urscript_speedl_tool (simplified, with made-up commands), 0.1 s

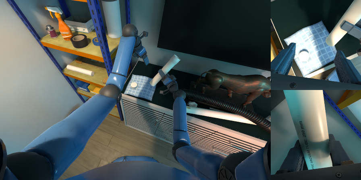R 205 577 599, -32 1 95, -77 -58 -26, 49. L 49 463 605, 34 91 26, 59 1 -81, 80. Camera 757, 0 80 60, 100 0 0

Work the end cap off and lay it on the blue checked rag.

right: speedl(in_tool([-0.002, 0.003, -0.003, 0.03, 0.00, -1.63]), a=5)
right: rq_move(148)
left: speedl(in_tool([0.182, 0.092, -0.098, -0.05, -0.01, 0.15]), a=5)
left: rq_move(38)
